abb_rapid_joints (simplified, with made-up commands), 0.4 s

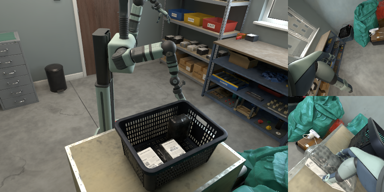R joints 114 5 29 105 48 10 64, 499 -173 114, 5 23 -97, 53 -83 -17, 58, tips 13 1 105, 17 72 105, 3 73 105, -11 73 102. L joints 170 -5 -83 100 -79 -41 -7, 324 432 559, 0 0 -100, -100 0 0, 81, tips 13 10 103, 18 -89 104, 3 -89 105, -11 -90 102. Torso joints 684. Base. Camera 284 -1326 927, -5 84 -55, 100 8 4
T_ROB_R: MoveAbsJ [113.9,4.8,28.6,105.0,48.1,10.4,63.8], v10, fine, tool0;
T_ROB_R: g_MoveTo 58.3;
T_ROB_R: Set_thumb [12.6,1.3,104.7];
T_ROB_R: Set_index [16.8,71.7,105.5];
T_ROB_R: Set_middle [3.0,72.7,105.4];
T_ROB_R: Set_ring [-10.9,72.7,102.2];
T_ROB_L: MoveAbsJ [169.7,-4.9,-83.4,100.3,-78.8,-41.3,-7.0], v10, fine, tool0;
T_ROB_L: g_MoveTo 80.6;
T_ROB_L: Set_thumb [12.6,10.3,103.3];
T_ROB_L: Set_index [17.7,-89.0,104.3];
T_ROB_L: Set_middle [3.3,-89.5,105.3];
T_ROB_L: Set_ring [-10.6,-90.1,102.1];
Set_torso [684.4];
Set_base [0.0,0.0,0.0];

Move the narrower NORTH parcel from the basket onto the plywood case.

T_ROB_R: MoveAbsJ [114.0,5.0,28.5,104.9,48.0,10.3,63.5], v10, fine, tool0;
T_ROB_R: g_MoveTo 43.2;
T_ROB_R: Set_thumb [12.8,27.5,103.7];
T_ROB_R: Set_index [16.6,53.9,103.3];
T_ROB_R: Set_middle [4.1,62.9,103.3];
T_ROB_R: Set_ring [-10.4,66.4,101.9];
